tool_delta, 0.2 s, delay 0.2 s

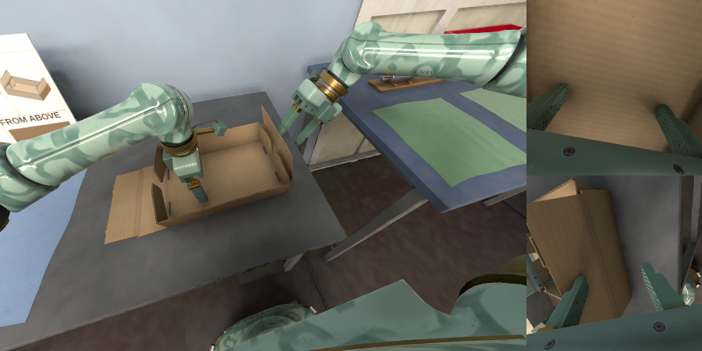R 71 307 348, -55 81 -20, 77 58 27, 66. L -168 384 263, 0 100 0, 32 0 -95, 110. Base. Head -17 54. Camera 398, 0 81 58, 100 0 0

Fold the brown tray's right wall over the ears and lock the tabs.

R500481525501500500487 L499500509499500500501 B500500500
